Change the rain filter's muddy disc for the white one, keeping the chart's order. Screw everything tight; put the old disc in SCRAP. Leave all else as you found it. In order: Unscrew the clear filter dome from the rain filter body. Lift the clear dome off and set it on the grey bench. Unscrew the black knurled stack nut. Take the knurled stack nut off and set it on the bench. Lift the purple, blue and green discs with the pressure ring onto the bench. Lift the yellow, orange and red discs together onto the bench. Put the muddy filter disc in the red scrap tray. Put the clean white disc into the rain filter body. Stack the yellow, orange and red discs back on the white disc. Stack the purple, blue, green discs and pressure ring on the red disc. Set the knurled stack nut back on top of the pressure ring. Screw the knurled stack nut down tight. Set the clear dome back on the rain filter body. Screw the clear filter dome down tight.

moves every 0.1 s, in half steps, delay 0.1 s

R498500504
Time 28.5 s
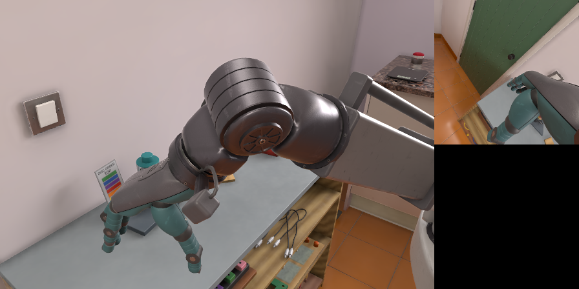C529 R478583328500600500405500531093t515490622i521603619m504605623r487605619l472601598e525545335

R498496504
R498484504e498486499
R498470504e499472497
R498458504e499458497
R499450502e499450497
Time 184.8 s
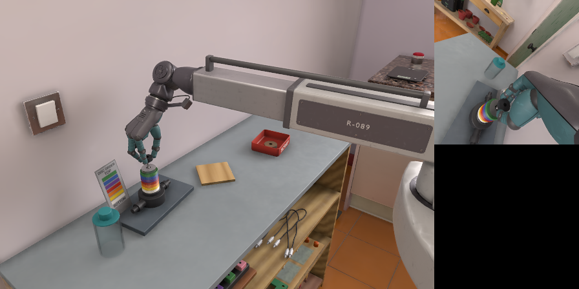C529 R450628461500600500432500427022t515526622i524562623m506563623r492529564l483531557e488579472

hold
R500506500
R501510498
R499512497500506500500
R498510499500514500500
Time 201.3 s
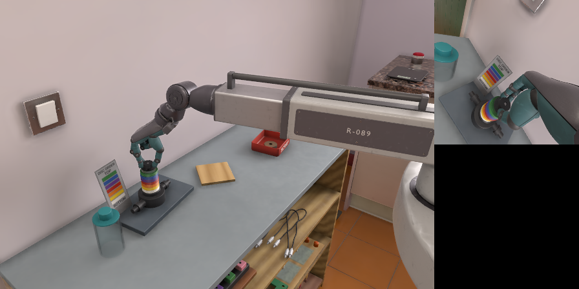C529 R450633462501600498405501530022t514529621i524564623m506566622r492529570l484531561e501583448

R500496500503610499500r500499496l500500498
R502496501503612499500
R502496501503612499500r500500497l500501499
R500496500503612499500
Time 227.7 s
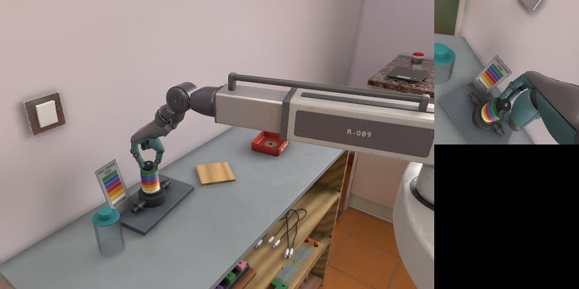C529 R450633461500600499404500526023t510527621i526561622m505570624r492529569l483530559e501584448

Rt503492501i499515501m501506500r499500504l500501505
Rt504495501i498513500m501504500r499502507l499501507
Rt504498501i499505500l499501507
Rr500501503l500500503
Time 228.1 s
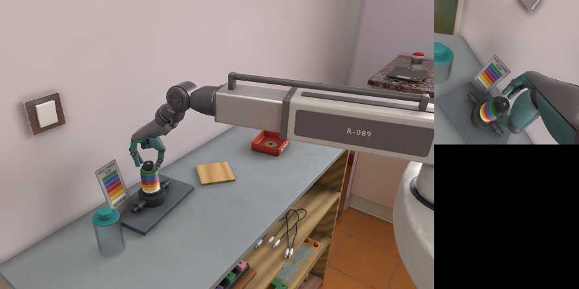C529 R450633462500600500404500527041t513520621i524576623m506576623r491530575l483531565e501583448

R499498502r500501502l500502505
R499484502t501500500m500499500l500501502
R498466499l500501502
R494452486500496500500l500501502
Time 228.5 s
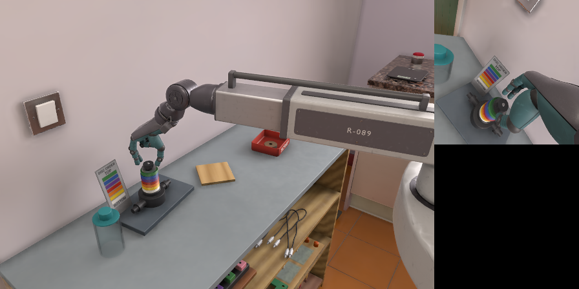C529 R450631462500600500404500526041t514520622i524575623m506575623r491532578l482532569e501582448

R486446469500490500500t500499500m500501500
R475466441500480500500
R463488416500472500500i500501500
R456506397500468500500
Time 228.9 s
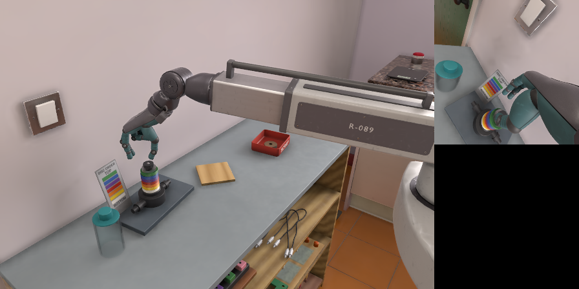C529 R447622452500600500401500516041t515519622i524575623m506576623r491532578l482532570e499574444

R455514396500466500500t500499500i500502500m500501500
R456520394497466501500i500501500
R457520400497468501500i500501500
R462524408497470501500m500501500
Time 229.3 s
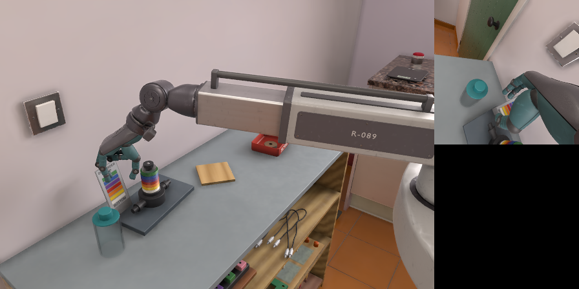C529 R437625430500600500400500493043t514519622i524577623m506577623r491532578l482532570e490576432

R468528424499474502500
R479532452499484502500
R490530480498492499500
R498520495
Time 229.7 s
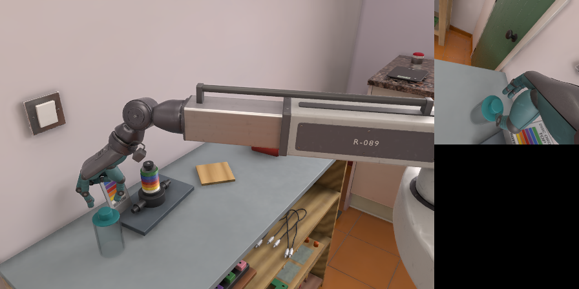C529 R432631417500600500403500478044t514518622i524577623m506578623r491532578l482532570e483581422

hold
hold
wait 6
R498500504
hold
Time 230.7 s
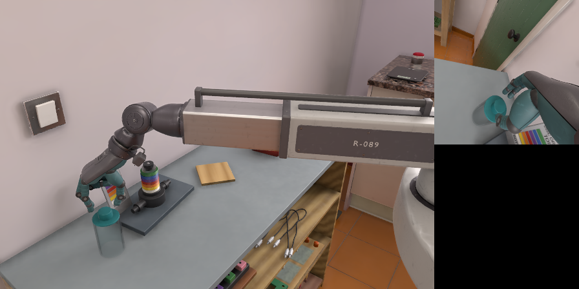C529 R432633416500600500403500477044t514518622i524577623m506578623r491532578l482532570e483583422

hold
hold
R498508504i500499500m500499499
R496516505
R496522505m500499500
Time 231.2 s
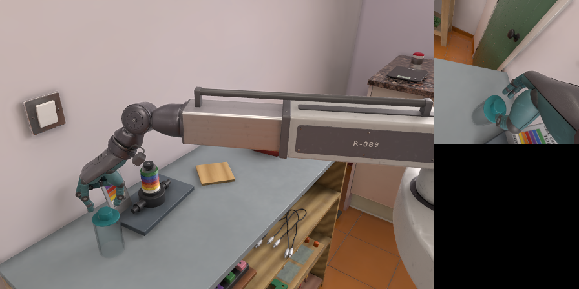C529 R431633416500600500403500477044t514518622i524577623m506577623r491532578l482532570e482584422

R496522503
R499520502
R499518502
hold
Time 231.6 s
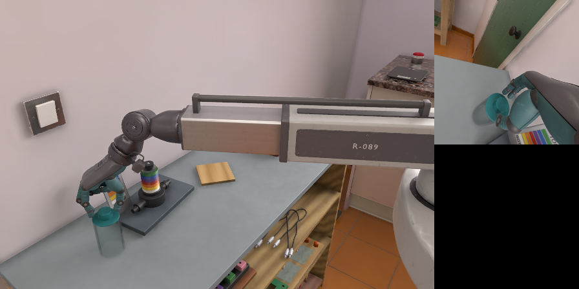C529 R431638417500600500403500477043t514518622i524576623m506576623r491532578l482532570e482588423

R499504502
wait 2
Rt501501500i500499500m500498500
Rt501504500i500496500m500495500
Rm500495500
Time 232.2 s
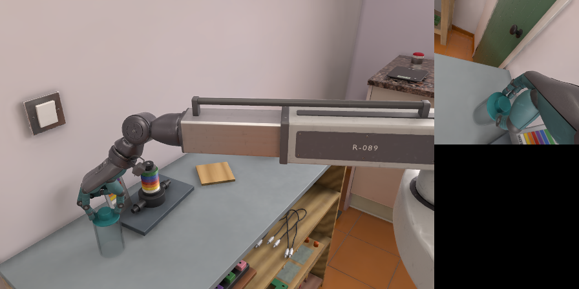C529 R431639417500600500403500477042t515519622i524576623m506575623r491532578l482532570e482589423

Rt500504500i500496500m500495500
Rt500504500i500496500m500495500
Ri500496500m500495500
Rt500504500i500496500m500495500
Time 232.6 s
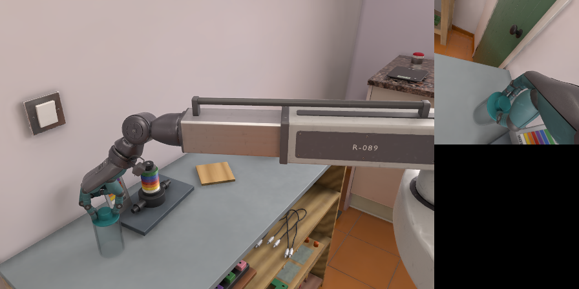C529 R431639417500600500403500477031t515523622i524570623m506569623r491532578l482532570e482589423

Rt500504500i500496500m500495500
Rt500502499i499500500m500498499
Rt501510497i499497499m500496498r500499497l500500499
Rt501517495i499493499m500493497r500499496l501499496
Rt501518494i499491498m500491496
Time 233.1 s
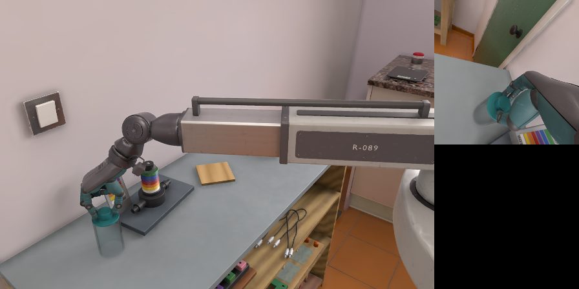C529 R431639417500600500403500477028t515525622i523569623m506566623r491532578l482532570e482589423

R501496503t501517495i499491498m500490497r500499496l502499496
R501486503t501517495i499490498r500499496l502500496
R502472505r500499496l501500496
R504460511500498500500r500499496l501499496
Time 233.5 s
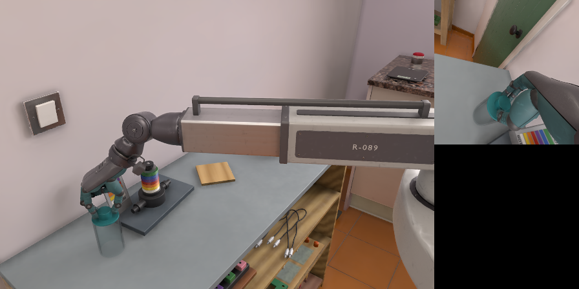C529 R431638417500600500403500477026t515526621i524568623m506566623r492530574l483531564e482588423

R507450519500496500500r500499496l500499496
R513438533500492500500r500499496l500500496
R521428548500488500500r500499496
R526420561500486500500r500500496
